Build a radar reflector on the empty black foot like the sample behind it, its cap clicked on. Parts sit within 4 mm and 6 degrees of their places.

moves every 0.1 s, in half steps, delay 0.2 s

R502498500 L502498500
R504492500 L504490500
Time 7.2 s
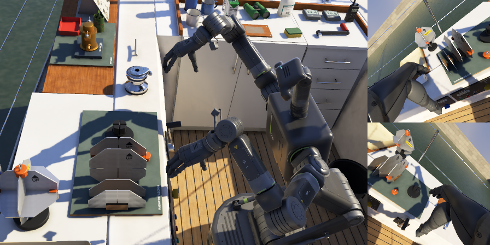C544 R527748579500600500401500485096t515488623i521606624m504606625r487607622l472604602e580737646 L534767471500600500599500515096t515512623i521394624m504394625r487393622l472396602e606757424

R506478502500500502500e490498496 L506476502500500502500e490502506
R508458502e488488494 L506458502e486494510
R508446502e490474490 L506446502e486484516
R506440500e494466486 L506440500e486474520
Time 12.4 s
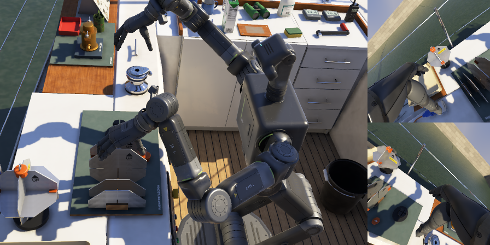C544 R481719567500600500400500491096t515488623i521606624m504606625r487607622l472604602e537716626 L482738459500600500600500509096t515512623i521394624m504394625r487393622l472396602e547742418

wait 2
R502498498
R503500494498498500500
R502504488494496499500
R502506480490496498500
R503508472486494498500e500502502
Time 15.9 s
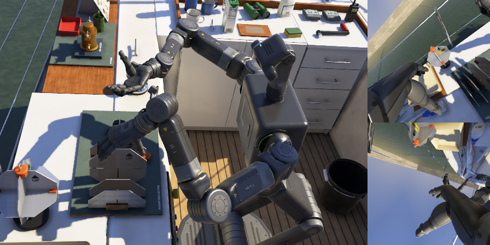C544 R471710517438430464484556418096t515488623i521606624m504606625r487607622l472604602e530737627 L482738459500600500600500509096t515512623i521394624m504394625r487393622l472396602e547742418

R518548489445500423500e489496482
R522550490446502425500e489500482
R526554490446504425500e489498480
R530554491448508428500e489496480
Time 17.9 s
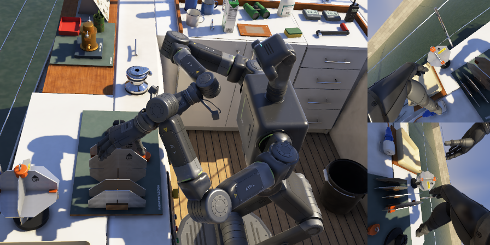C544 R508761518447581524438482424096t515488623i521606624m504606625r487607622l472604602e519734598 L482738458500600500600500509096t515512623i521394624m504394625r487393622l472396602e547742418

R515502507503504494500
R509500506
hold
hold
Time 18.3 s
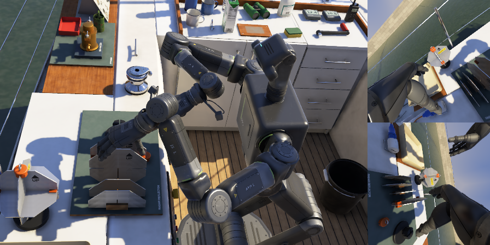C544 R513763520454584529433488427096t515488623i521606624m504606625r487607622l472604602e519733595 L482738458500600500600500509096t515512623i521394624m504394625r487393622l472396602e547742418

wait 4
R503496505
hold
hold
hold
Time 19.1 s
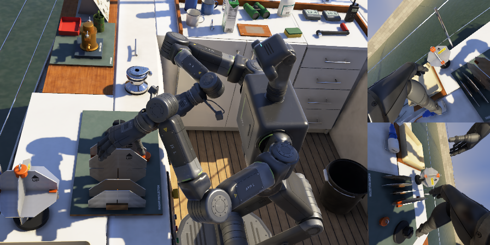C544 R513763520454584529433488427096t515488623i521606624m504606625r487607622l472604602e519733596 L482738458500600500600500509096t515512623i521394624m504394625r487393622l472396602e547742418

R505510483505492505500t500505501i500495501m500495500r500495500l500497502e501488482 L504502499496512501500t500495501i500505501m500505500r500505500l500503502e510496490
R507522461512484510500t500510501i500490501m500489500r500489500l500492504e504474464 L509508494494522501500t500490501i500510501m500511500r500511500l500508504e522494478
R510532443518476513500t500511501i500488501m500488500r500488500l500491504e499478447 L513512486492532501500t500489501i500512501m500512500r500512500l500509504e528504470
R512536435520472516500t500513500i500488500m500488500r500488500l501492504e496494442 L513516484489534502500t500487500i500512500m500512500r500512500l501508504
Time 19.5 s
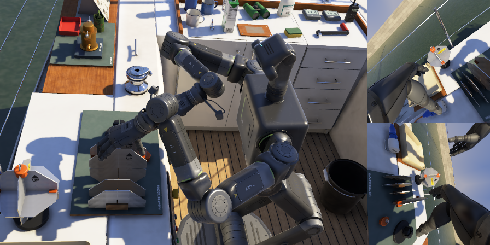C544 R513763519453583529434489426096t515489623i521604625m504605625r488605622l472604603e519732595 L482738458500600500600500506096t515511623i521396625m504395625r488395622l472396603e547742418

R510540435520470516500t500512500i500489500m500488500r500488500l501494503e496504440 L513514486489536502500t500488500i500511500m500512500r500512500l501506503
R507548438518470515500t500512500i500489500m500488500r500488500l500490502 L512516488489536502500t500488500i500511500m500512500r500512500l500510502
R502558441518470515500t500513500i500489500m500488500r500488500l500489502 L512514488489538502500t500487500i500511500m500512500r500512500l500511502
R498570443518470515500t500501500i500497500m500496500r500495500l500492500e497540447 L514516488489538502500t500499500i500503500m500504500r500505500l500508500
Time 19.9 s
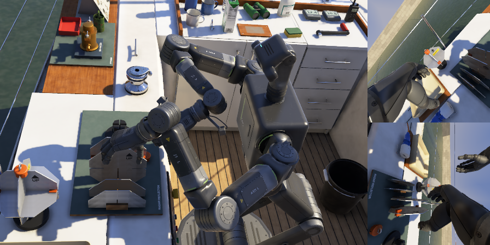C544 R514771506439573530450494414068t515505624i521588626m504589625r488589622l472593608e519730583 L484742455498600493599501483068t515495624i521412626m504411625r488411622l472407608e552743413

R492582444518472515500t500510499i500495499m500498499r500495500l500494500 L515514486489538502500t500490499i500505499m500502499r500505500l500506500
R489590447518474513500t499500500i500497500m500498500r500498500l500499500 L513514486490536500500t499500500i500503500m500502500r500502500l500501500
R485594450516474513500t500503500i500495500m500495500r500496500l500496500e498576465 L513516486490536500500t500497500i500505500m500505500r500504500l500504500
R482594454514476513500t500502500e498608479 L513516486489536502500t500498500
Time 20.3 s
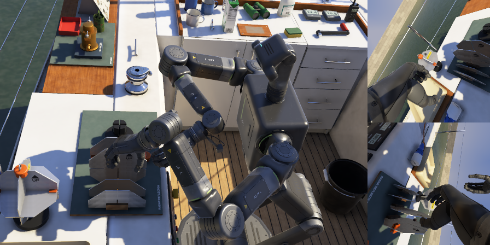C544 R513784494426563526468502405050t515514624i521579625m504580625r488579622l473581609e518736572 L486745451494599486591500458050t515486624i521421625m504420625r488421622l473419609e556746409

R481598458514476511500t501513498i500494499e502626490 L515516486489536502500t501485498i500507499m500503499
R483594460514476511500t502527493i500487497m500495498e512624492 L513514486489536502500t500499500i500501500m500501500
R486578465512480510500t500501500i500499500m500499500e517608495 L513514486489536502500t500502500i500499500
R489560472509484508500t499489502i500505501e519588497 L515514484487538502500
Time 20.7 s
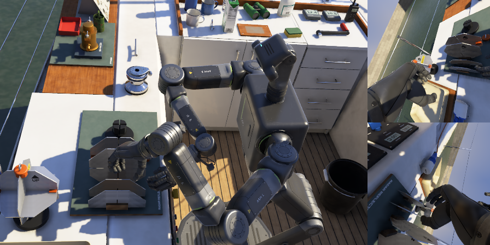C544 R509803484418553519484511402038t515521624i521573625m504575625r488575622l473577609e518755567 L488749448489598481577497436038t515479624i521427625m504425625r488425622l473423609e559749406

R493534484505490505500m500502501e514552501 L515514484488538500500
L515516486490536500500
L513516486489536502500
Ri500501500 L513516486489536502500
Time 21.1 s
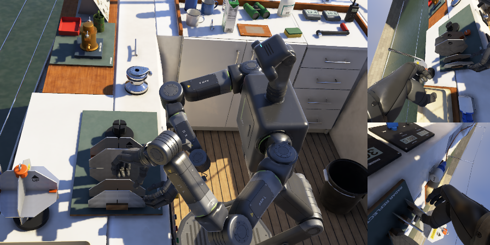C544 R506816477413548514494518402037t515521624i521573625m504574625r488575622l473577609e521773566 L491752444482596477558492419040t515480624i521426625m504426625r488425622l473423609e562751404

L513514486489536502500
L515516484490536500500
L515516484488538500500
L513514484489536502500
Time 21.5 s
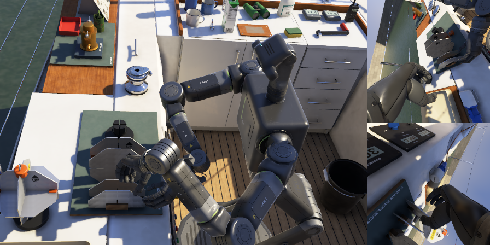C544 R506816477413547513495518402040t515519624i521574625m504574625r488575622l473577609e521773566 L492756441475594476536486408040t515480624i521426625m504426625r488425622l473423609e564753403

L512512488489530502500
L510508492494522501500
L507504497496514499500
hold
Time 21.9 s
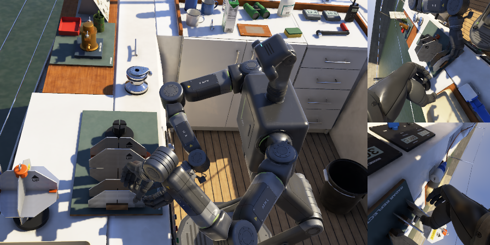C544 R506816477413547513495518402040t515519624i521574625m504574625r488575622l473577609e521773567 L494759437468592476513480403040t515481624i521426625m504426625r488425622l473423609e566754402

hold
hold
hold
hold
L503494505
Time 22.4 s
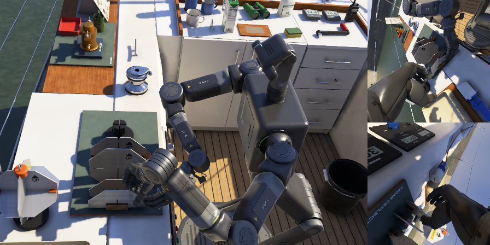C544 R506816477413547513495518402040t515519624i521574625m504574625r488575622l473577609e521773567 L495760436467591477507478403040t515481624i521426625m504426625r488425622l473423609e566754402

hold
hold
hold
R480508498e507526505
R458520495e514550513
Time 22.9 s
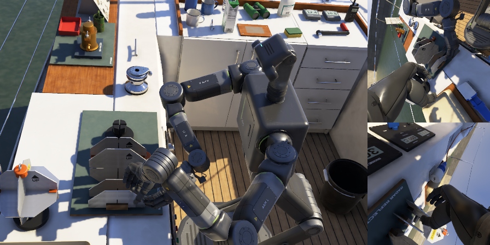C544 R506816477413547513495518402040t515519624i521574625m504574625r488575622l473577609e521773567 L495760437467591477507478403040t515481624i521426625m504426625r488425622l473423609e566754402

R445528498e516554515
R449526499e511532508
R454524498
R460522497
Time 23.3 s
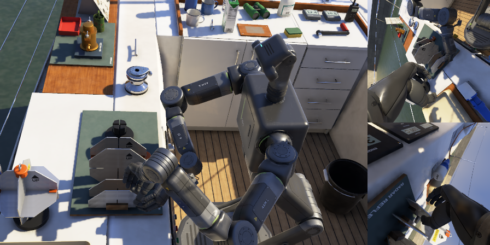C544 R497821476413547514494518402040t515519624i521574625m504574625r488575622l473577609e523780569 L495760437467591477507478403040t515481624i521426625m504426625r488425622l473423609e566754402

R476514500
hold
hold
hold
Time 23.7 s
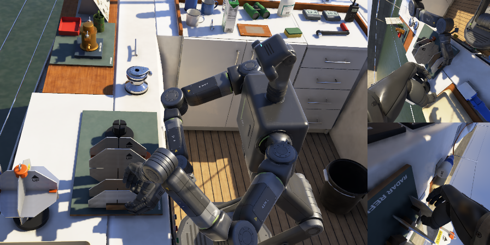C544 R490825476413547513495518402040t515519624i521574625m504574625r488575622l473577609e524782569 L495760437467591477507478403040t515481624i521426625m504426625r488425622l473423609e566754402

hold
Rt502514500i501492501m500491501r499490501l499487500
Rt502518501i501483496m500484494r499484496l500485499
Rt502517500i501483496m500484494r500484495l500485498
Ri499484495m500485493r502485494l503486497
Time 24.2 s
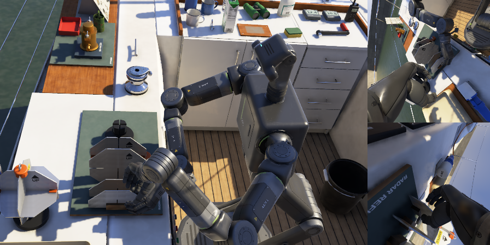C544 R490825476413547513495518402029t516526625i522570626m504569626r487569622l472570609e524782570 L495760437467591477507478403040t515481624i521426625m504426625r488425622l473423609e566754402

Rt501510498i498485493m501487492r502488496l504487496
Rt501515496i498485492m501487492r501489496l505488495
Rt501519494i499487491m501489493r501492497l504492495
Rt501522492i499486490m500490494
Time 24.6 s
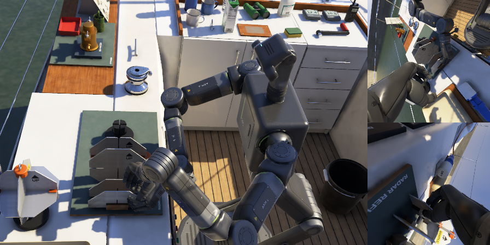C544 R490825476413547513494518402000t516535625i520548618m505549615r489550615l475551605e524782570 L495760437467591477507478403040t515481624i521426625m504426625r488425622l473423609e566754402

Rt501525491m501489493
Rt500527489m501489491r500498499
Rt500529488m501488489r500498498
Rt500532487
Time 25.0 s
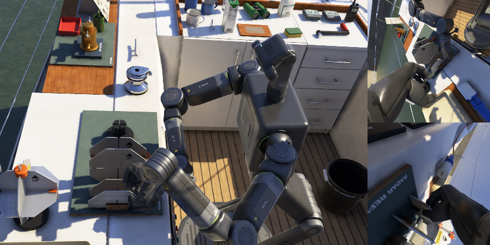C544 R490825476413547513495518402000t516535626i521546616m505546614r489544613l478545601e524782569 L495760437467591477507478403040t515481624i521426625m504426625r488425622l473423609e566754402

Rt500534485
Rt504538482i498487490
Rt504538481m500488489r499500500
Rr499501501
Rr500501502
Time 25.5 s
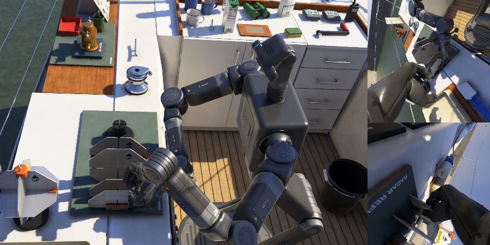C544 R490825476413547513495518402000t516535626i521546616m505545613r489543612l478545601e524782570 L495760437467591477507478403040t515481624i521426625m504426625r488425622l473423609e566754402

Rt503537482r501501502
Rr501500500
hold
hold
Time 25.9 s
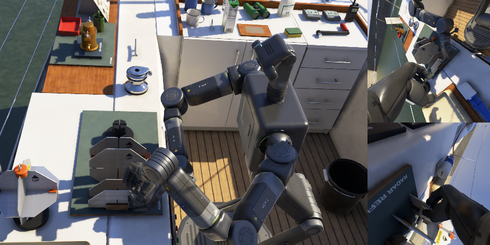C544 R490825476413547513495518402000t517535625i521546616m505546613r489544614l478545601e524782570 L495760437467591477507478403040t515481624i521426625m504426625r488425622l473423609e566754402

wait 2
R502474500
R502452500
R500436502
R502434502
R501422508490502500500e486466512
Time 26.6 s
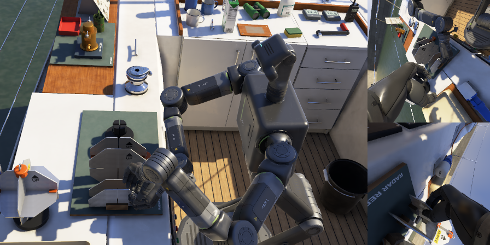C544 R490821476413547513495518402000t516535625i521546616m505546613r489544613l478545601e523780570 L495760437467591477507478403040t515481624i521426625m504426625r488425622l473423609e566754402

R500408512480500500500e485466526
R499396518472500499500e485470538
R499386518470500499500e487472540
R498382520467500500500e489474539
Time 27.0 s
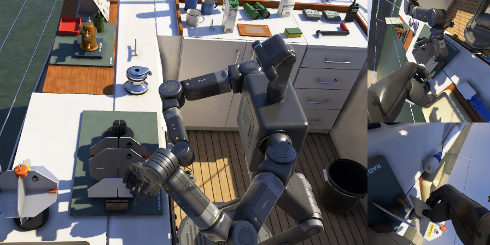C544 R490806477413548510495511401000t517535625i521546616m505546613r489544613l478545601e520774573 L495760436467591477507478403040t515481624i521426625m504426625r488425622l473423609e566754402

R498380520465498500500e493476539
R499386526465498500500e495480542
R498392534464500500500e497486548
R497414550462500499500
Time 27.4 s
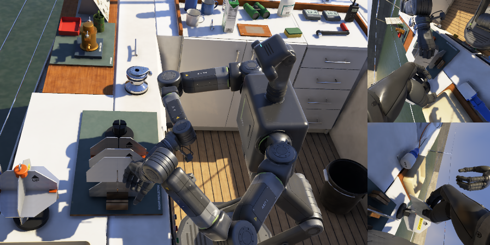C544 R490786479413550500495492400000t517535625i521546616m505546613r489544613l478545601e518769581 L495760437467591477507478403040t515481624i521426625m504426625r488425622l473423609e566754402

R494434566460500497500
R493466582460500497500
R494486590460500497500
R492502598460500499500
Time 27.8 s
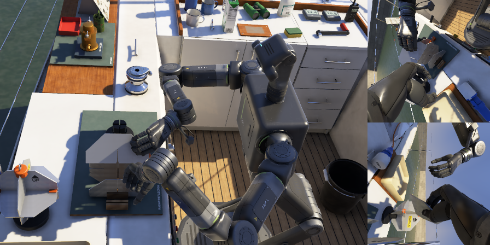C544 R489765488414549485495463407000t517535625i521546616m505546613r489544613l478545601e519769594 L495760437467591477507478403040t515481624i521426625m504426625r488425622l473423609e566754402

R492508600460500499500
R492512602460502497500e579564604
R492512602460502497500e587558593 L501498506
R491516606458500497500 L497504528
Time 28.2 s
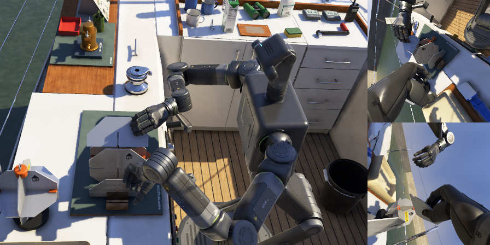C544 R487764507415545471495438421000t517535625i521546616m505546613r489544613l478545601e530782615 L495760437467591477507478403040t515481624i521426625m504426625r488425622l473423609e566754402

R491522608458500497500 L494512554
R490532612460500497500 L492516570
R490540610464500498500 L491518572
R491550606468500498500 L491518572500500502500e474504518
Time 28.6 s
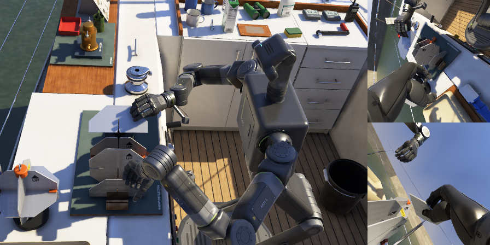C544 R486767527417537459492419442000t517535625i521546616m505546613r489544613l478545601e550794633 L494761442467591477507478403040t515481624i521426625m504426625r488425622l473423609e564755403

R492556602468502498500 L492518570
R490560602470502499500 L492516570
R490558602470502497500 L490516569500500500500
R490550590474502497500 L490516565
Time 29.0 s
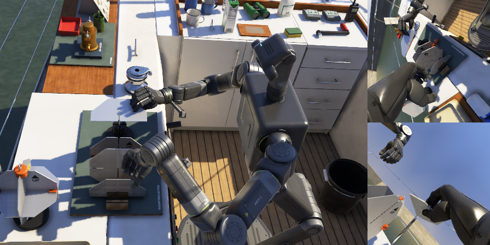C544 R484777548418528451491408463000t517535625i521546616m505546613r489544613l478545601e577810635 L492765456466591476508477403040t515481624i521426625m504426625r488425622l473423609e559757407

R494540570478502498500 L492514557
R495520538 L496508536
R498506514 L499502514
hold
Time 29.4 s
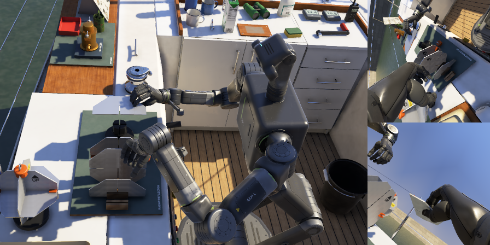C544 R483786565418521447489403478000t517535625i521546616m505546613r489544613l478545601e593820626 L490768468467591476508477403040t515481624i521426625m504426625r488425622l473423609e552758413

hold
hold
hold
R502496498 L502498498
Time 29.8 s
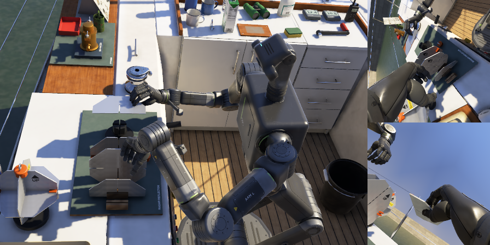C544 R482788568418520447489402481000t517535625i521546616m505546613r489544613l478545601e594820626 L490769471467591476508477403040t515481624i521426625m504426625r488425622l473423609e551758414

R501496496 L501500496
hold
hold
hold
hold
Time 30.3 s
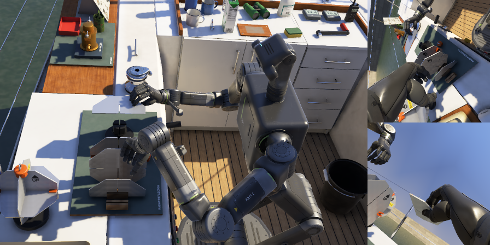C544 R482788568417520447489402481000t517535625i521546616m505546613r489544613l478545601e593820625 L490769470466591476507477403040t515481624i521426625m504426625r488425622l473423609e551759413

B500493500
B500480500
R501498504498500502500 B501466500
B501453500
B501445500
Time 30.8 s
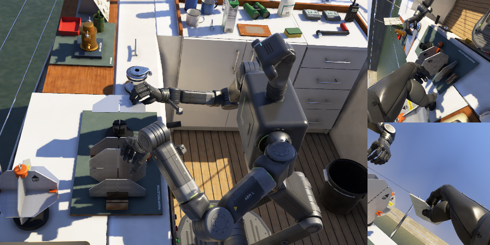C544 R482787571417520447489403481000t517535625i521546616m505546613r489544613l478545601e593820629 L490770473466591477508478403040t515481624i521426625m504426625r488425622l473423609e551758416

B501440500
B501440500
B501442500
B500450500
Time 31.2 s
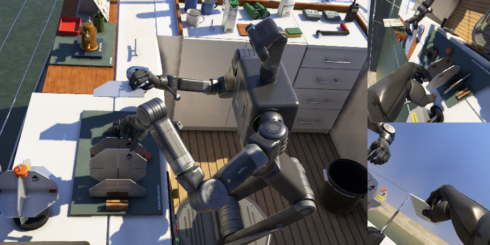C544 R479788596417519447489402482000t517535625i521546616m505546613r489544613l478545601e591821649 L487769499466591476507477403040t515481624i521426625m504426625r488425622l473423609e548758438

B500460500
B500472500
B501486500
hold
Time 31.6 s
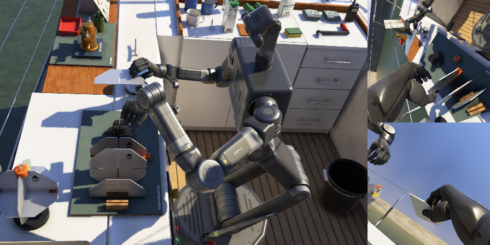C544 R478788614417519447490402482000t517535625i521546616m505546613r489544613l478545601e589821670 L485769517467591476508477403040t515481624i521426625m504426625r488425622l473423609e547758459

hold
hold
hold
R500500510
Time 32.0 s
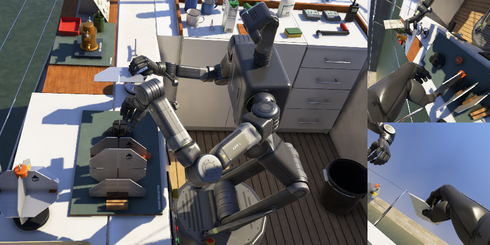C544 R477788616417519447489402482000t517535625i521546616m505546613r489544613l478545601e588821674 L485770519467591476508478403040t515481624i521426625m504426625r488425622l473423609e547759462

hold
hold
hold
hold
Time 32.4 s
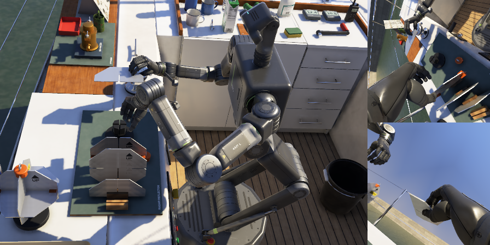C544 R477788617417519447489402482000t517535625i521546616m505546613r489544613l478545601e588821674 L485769520466591476507477403040t515481624i521426625m504426625r488425622l473423609e546758462

L502522498
L500546500
L500560500
L498558498502500500500
